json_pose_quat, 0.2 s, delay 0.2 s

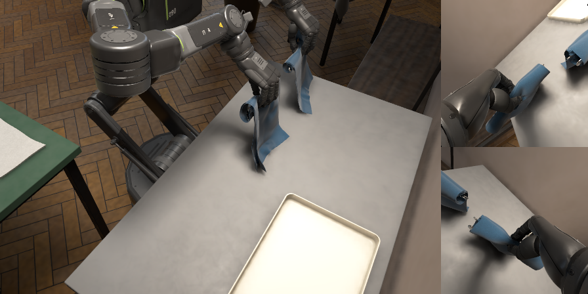R 415 -130 165, 3 0 -100, 100 5 3, 1, tips 16 35 125, 22 51 126, 5 51 125, -12 48 121, -27 49 109. L 428 116 167, 3 0 -100, -98 19 -3, 0, tips 19 -38 123, 21 -54 127, 2 -50 126, -12 -47 121, -27 -49 110. Base. Camera 640 -801 767, -30 58 -75, 88 48 1
{"right": {"position": [0.415, -0.130, 0.165], "rotation": [0.012, 0.688, 0.726, 0.011], "gripper": 0.001, "thumb": [0.016, 0.035, 0.125], "index": [0.022, 0.051, 0.126], "middle": [0.005, 0.051, 0.125], "ring": [-0.012, 0.048, 0.121], "little": [-0.027, 0.049, 0.109]}, "left": {"position": [0.428, 0.116, 0.167], "rotation": [0.011, -0.637, 0.771, -0.011], "gripper": 0.000, "thumb": [0.019, -0.038, 0.123], "index": [0.021, -0.054, 0.127], "middle": [0.002, -0.050, 0.126], "ring": [-0.012, -0.047, 0.121], "little": [-0.027, -0.049, 0.110]}, "base": [0.000, 0.000, 0.000]}

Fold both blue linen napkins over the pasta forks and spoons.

{"right": {"position": [0.479, -0.134, 0.094], "rotation": [0.040, 0.687, 0.724, 0.039], "gripper": 0.000, "thumb": [0.019, 0.070, 0.108], "index": [0.019, 0.030, 0.116], "middle": [0.005, 0.043, 0.120], "ring": [-0.012, 0.044, 0.119], "little": [-0.027, 0.050, 0.109]}, "left": {"position": [0.492, 0.112, 0.096], "rotation": [0.036, -0.636, 0.770, -0.042], "thumb": [0.019, -0.069, 0.107], "index": [0.019, -0.032, 0.116], "middle": [0.005, -0.040, 0.120], "ring": [-0.011, -0.044, 0.120], "little": [-0.027, -0.049, 0.109]}}
